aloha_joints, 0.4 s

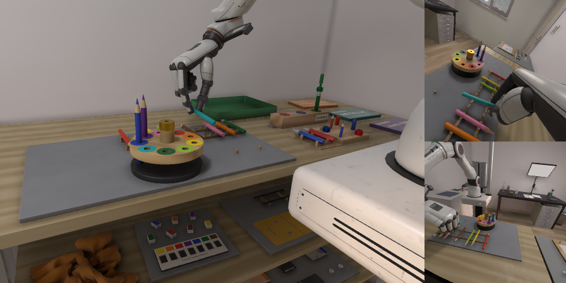R joints 5 46 77 -114 -91 99, 641 88 83, -18 4 -98, 0 100 4, 0, tips 21 52 176, 23 79 178, 9 63 90, -14 59 81, -31 59 73. Torso joints 507. Base. Camera -51 464 273, 79 -50 -35, -52 -85 4
[0.086, 0.794, 1.337, -1.983, -1.586, 1.735, 0.00, 0.021, 0.052, 0.176, 0.023, 0.079, 0.178, 0.009, 0.063, 0.090, -0.014, 0.059, 0.081, -0.031, 0.059, 0.073, 0.507, 0.000, 0.000, 0.000]

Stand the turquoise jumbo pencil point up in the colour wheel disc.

[0.075, 0.481, 1.700, -1.828, -1.508, 1.272, 0.00, 0.022, 0.064, 0.172, 0.025, 0.068, 0.174, 0.009, 0.065, 0.089, -0.014, 0.061, 0.079, -0.031, 0.060, 0.072, 0.506, 0.000, 0.000, 0.000]
